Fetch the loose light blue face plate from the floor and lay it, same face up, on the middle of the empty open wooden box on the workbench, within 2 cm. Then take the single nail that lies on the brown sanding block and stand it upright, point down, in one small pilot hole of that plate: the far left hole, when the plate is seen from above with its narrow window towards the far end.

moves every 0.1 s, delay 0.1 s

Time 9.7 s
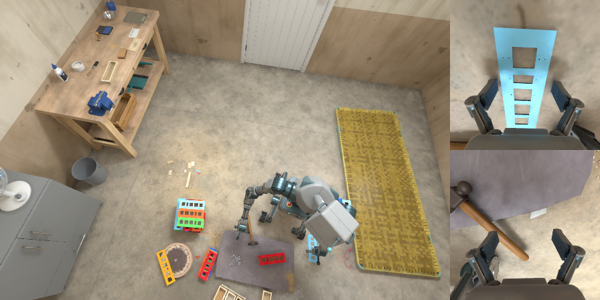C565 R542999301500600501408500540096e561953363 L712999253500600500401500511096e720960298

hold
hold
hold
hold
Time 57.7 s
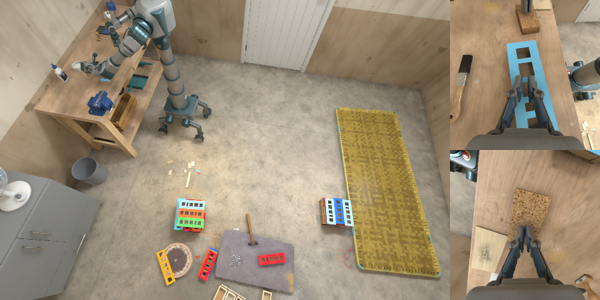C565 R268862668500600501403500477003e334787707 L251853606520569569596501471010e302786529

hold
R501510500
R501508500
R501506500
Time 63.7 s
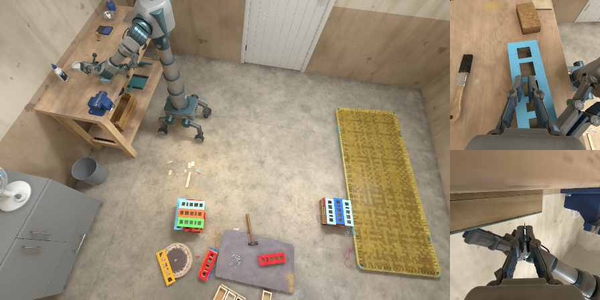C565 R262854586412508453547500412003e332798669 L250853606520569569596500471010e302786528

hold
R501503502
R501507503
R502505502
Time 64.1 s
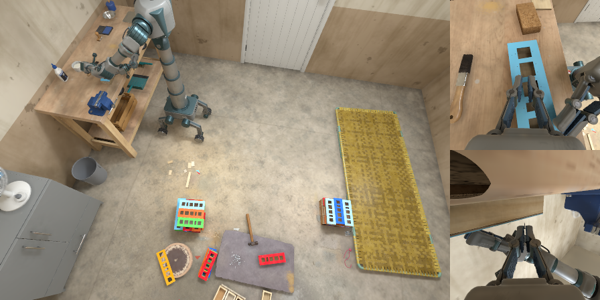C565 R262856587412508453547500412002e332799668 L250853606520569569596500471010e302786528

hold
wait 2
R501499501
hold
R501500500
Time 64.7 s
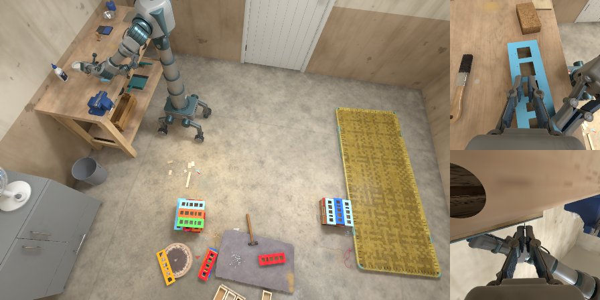C565 R262857587412508453547500412002e333799667 L250853606520569569596500471010e302786528

hold
R502500501
R502500501
hold
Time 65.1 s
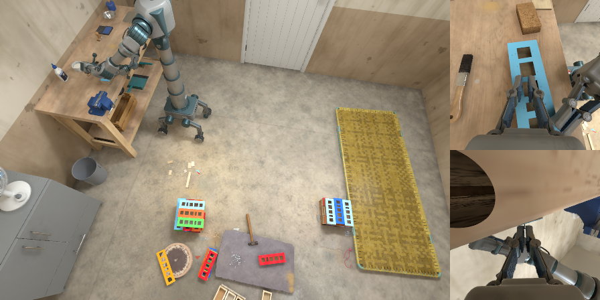C565 R262858587412508453547500412002e333799667 L250853606520569569596500471010e302786528

hold
hold
R501499501499500500510
hold
hold
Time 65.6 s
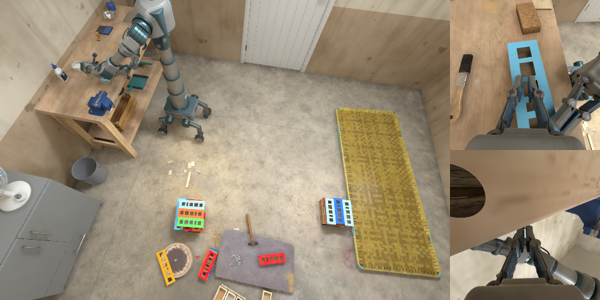C565 R262858586412507453547499412009e333800666 L250853606520569569596500471010e302786528

hold
R507496504
R516492508
R523484512 L500495500498500501500
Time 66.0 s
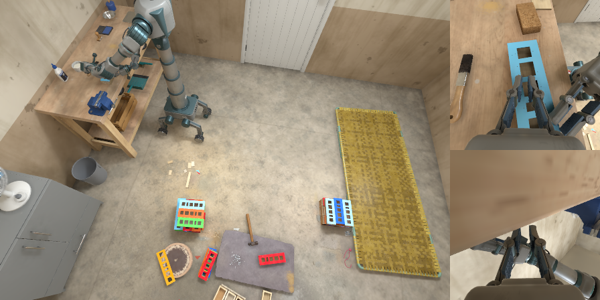C565 R264857587412508453547499412016e333799670 L250853606520569569596500471010e302786528

R526473515 L498491498494500502500
R527467516500499501524e495488535 L495486495490500503500
R527465515e495487532 L492482492487500504500
R523470512e498491524 L491481491486500505500
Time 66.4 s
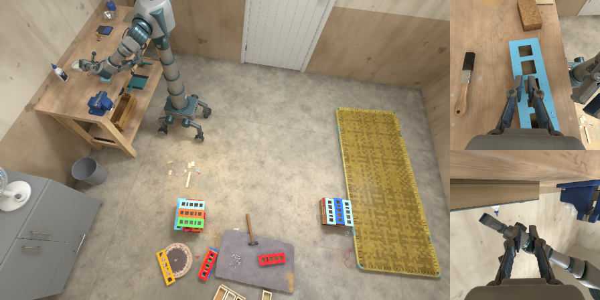C565 R275846594412508453548500412016e332795686 L248850604518577561596501471010e300780526

R516480508 L492480491485500505500
R508489504 L493482493487500503500
R503494501 L496488495491500502500
R501497501 L498494498
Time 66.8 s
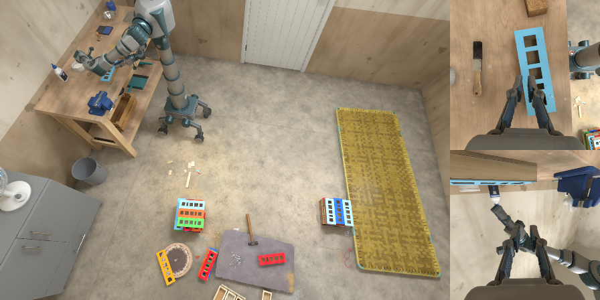C565 R281839597412508452548500412034e332794691 L244842600513589544596501472010e296772525

hold
L501497501499500500500
hold
hold
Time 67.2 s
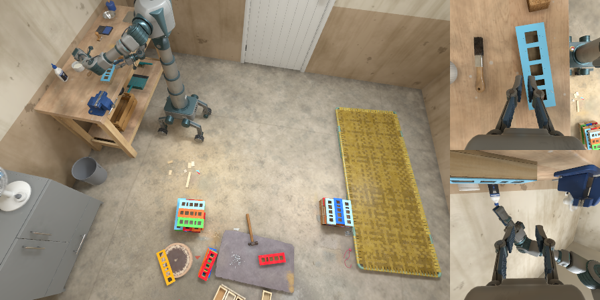C565 R281839597412508452548500412040e332794691 L244842599512590542596500472010e295772525

hold
L502499501
R502499500 L502499502
hold
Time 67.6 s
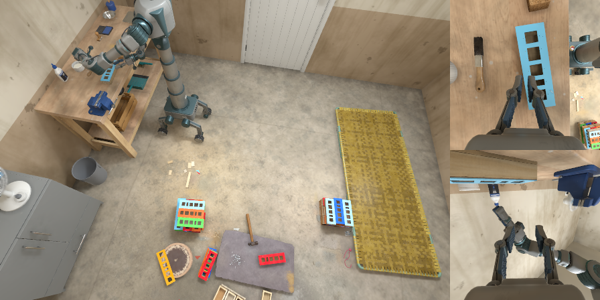C565 R281839597412508452548500412040e332794691 L244842600512590542596500472010e295772526

L502498501
L502498501
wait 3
Re498502500 Le499501501
R501498501e497504502 L501497501e498503500
Re497505503 Le498506499
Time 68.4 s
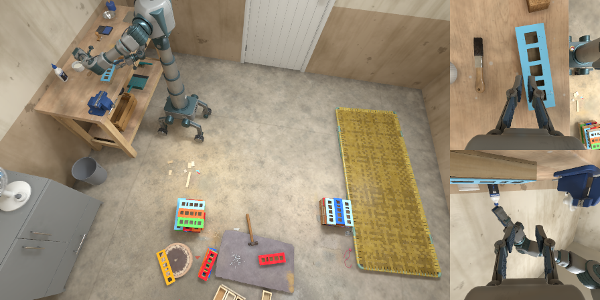C565 R281839596412508452548500412040e332795691 L244842600512590542596500472010e295773525

R501497501e496506503 Le498507498
Re496508504 Le498508498
Re496510504 Le498510498
R501497500e495510504 Le498511498
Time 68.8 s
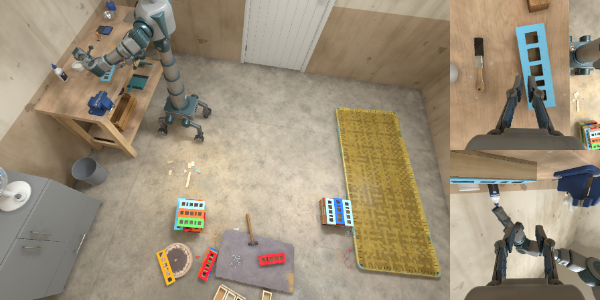C565 R281839597412508453548500412040e330798693 L244842600512590542596500472010e295776523

Re495511504 Le498512498
Re495511505 L501497501e498512498
Re495511505 Le498512498
Re495511504 Le497511498
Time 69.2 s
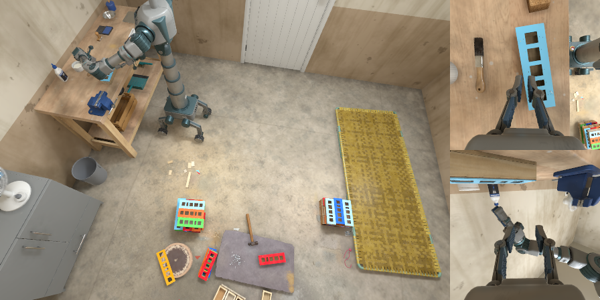C565 R281839597412508453548500412040e328803696 L244842600512590542596500472010e294781521

Re495511504 Le497512498
Re495511503 Le498513499
Re495511503 Le498512499
R501498501e495511503 Le497512499
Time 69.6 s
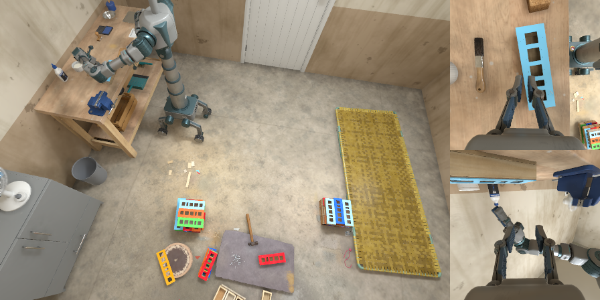C565 R281839596412508453548500412040e326808697 L244842600512590542596500472010e293786520

Re495511503 Le497512499
R501499501e495509502 Le497510500
Re496507501 L501499501e498508501
Re497506501 Le498507501
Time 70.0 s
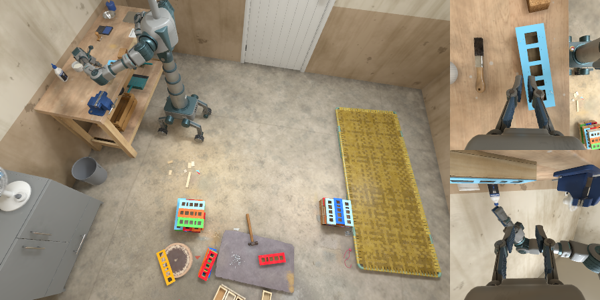C565 R281839597412508453548500412040e324813699 L244842600512590542596500472010e292790519

hold
hold
hold
R502500500
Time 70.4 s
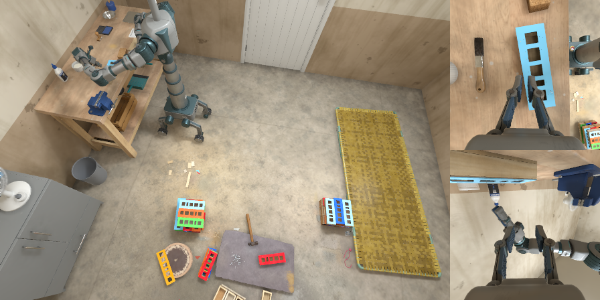C565 R281839597412507453547500412040e323813699 L244842600512590542596500472010e292791519

hold
hold
hold
R498500500503507494480 L497496490
R493502499505514488500 L492494478
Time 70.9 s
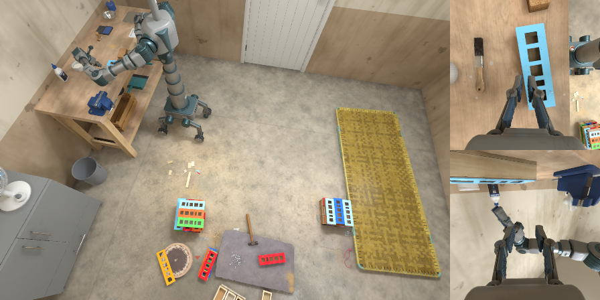C565 R280839597412509454546500411040e323814697 L244842599512590542596500471010e292791518

R490503498506519483500 L487491467
R488504497507523478500 L484490461
R488504497505525475500 L482489459
R489504498503525475500 L483490461
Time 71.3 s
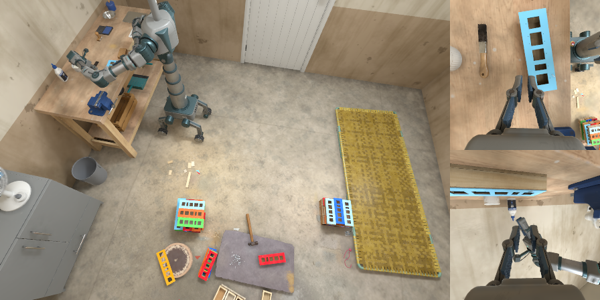C565 R275841595409538484517499401020e319816681 L237838584512590542596500472010e295789512

R489503499501525475500 L486491466
R490503498498526475500 L490492473
R490503498495526476500 L493494481
R491504497493525476500 L495495488
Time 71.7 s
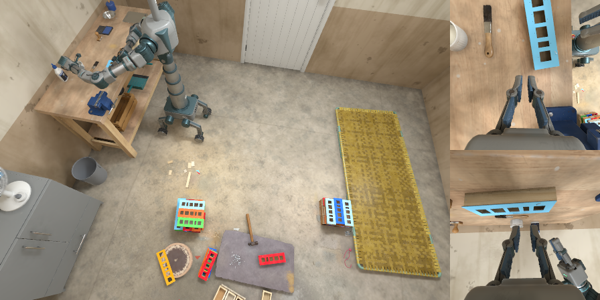C565 R270844594430570516478500403020e319817661 L231835570512590542596500472010e296787510

R491505497490524477500e497491466 L498497495
R492505497488524479500e492481474 Le498498501
R492505497487525480500e489474482 L502498501
R491504496485525481500e490473486
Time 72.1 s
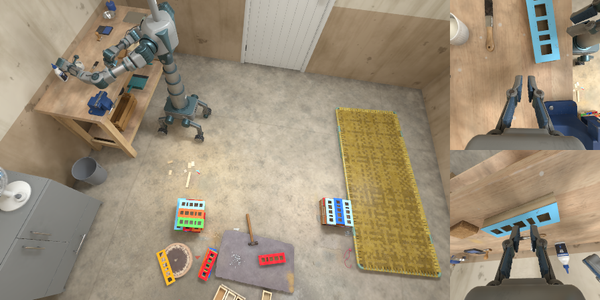C565 R265847592467592523443500418020e316810650 L229835567512590542596500472010e296786510

R491505495482524483500e491477493
R491506495481523486500e492481498
R490510497486517490500e496487496
R491513498492510495500e499492492
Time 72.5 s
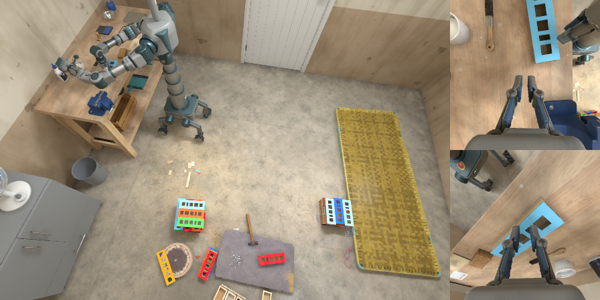C565 R261850590497600505417501444020e313802648 L229835567512590542596500472010e296786510

R494513498496505499500
R499510500498501501500
R502505501
hold
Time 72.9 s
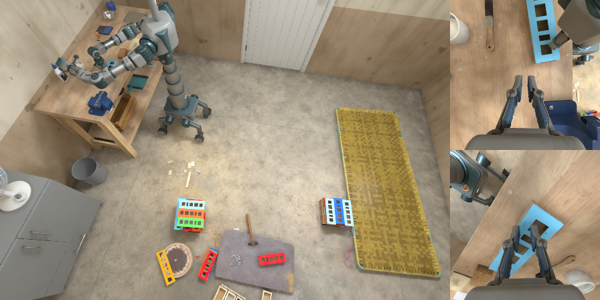C565 R258856589500600500414500449020e314803647 L229835567512590542596500472010e296786510

R501499501
hold
hold
R502498501500500500487
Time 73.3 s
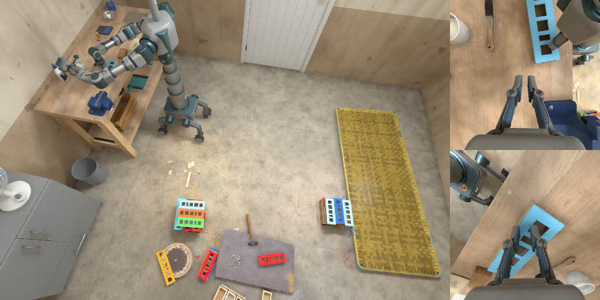C565 R258857589500600500414500449020e314803647 L229835567512590542596500472010e296786510

R502499502501499501500
R503500502501498501500
R503502501
R502502501
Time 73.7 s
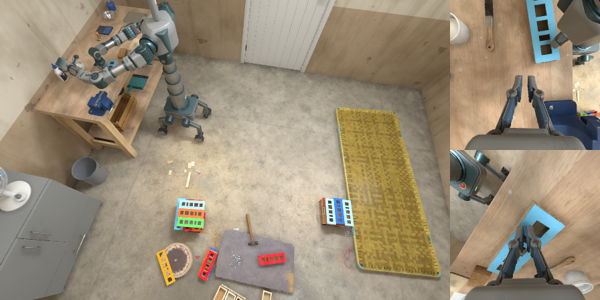C565 R258857589499600501415500448004e314803647 L229835567512590542596500472010e296786510

R501502501
R502501501
R502501501
R502502502
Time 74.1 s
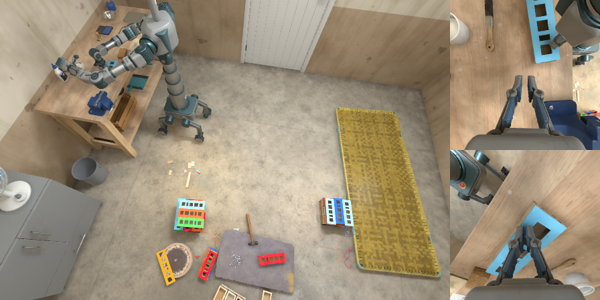C565 R258859589499600501415500448004e314804647 L229835567512590542596500472010e296786510

R502502501
R502498501
hold
hold
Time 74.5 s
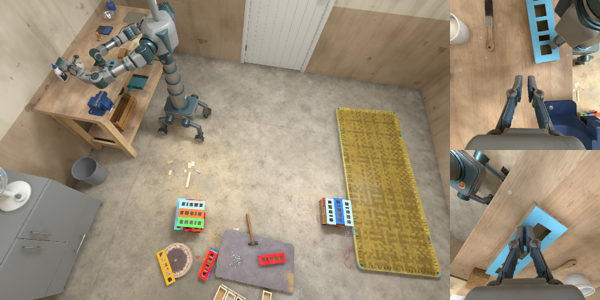C565 R258859589499600501415500447002e314804647 L230835567512590542596500472010e296786510

hold
hold
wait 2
R502499501500500500506
R502498501
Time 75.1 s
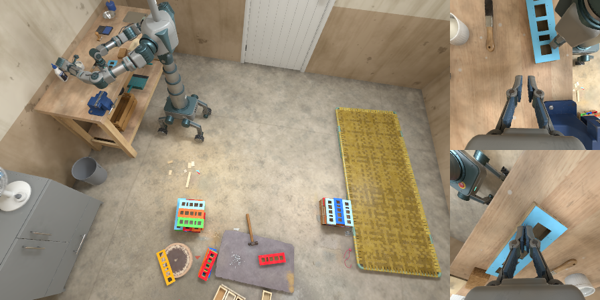C565 R258859589499600501415500448008e314804647 L229835567512590542596500472010e296786510

R502498501500499500500
R502499501500500500500
R502498501500501500497
hold
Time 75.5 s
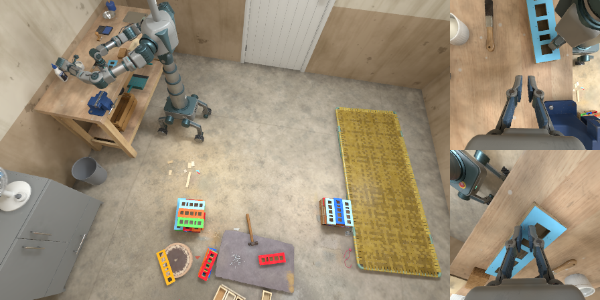C565 R259859589500600501415500448012e314804646 L229835567512590542596500472010e296786510

hold
hold
hold
hold
R502499503
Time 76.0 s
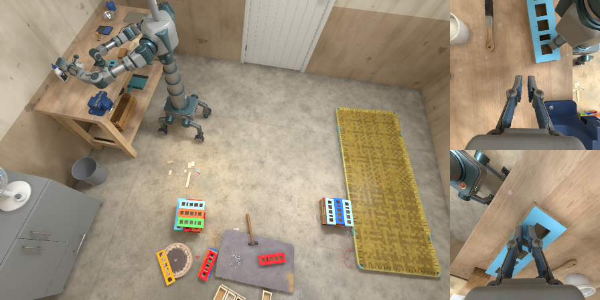C565 R259859589500600501415500448008e314804646 L229835567512590542596500472010e296786510

R502499504499499501500
hold
R502499503
R502500502
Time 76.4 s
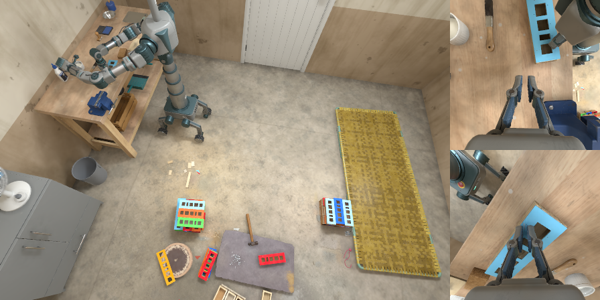C565 R259859589499600500415499447008e314805648 L229835567512590542596500472010e296786510

R501501501
R502498501
hold
hold
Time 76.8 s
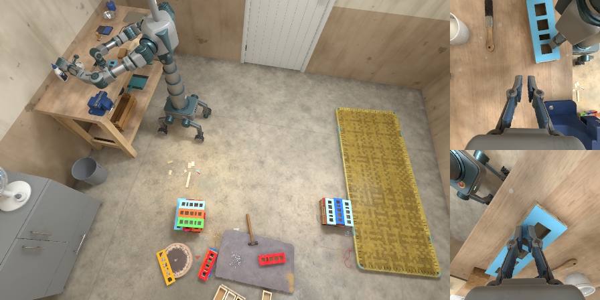C565 R259859590499600501415499447008e314805648 L229835567512590542596500472010e296786510

hold
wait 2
R501498502501500500500
R501497503501500499503
R501497502500500499503
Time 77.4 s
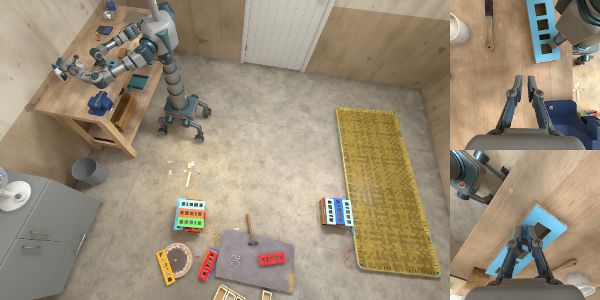C565 R258859590499600501415500447008e314804648 L229835567512590542596500472010e296786510

R501498501500500500503
R502498501500500500496
hold
hold
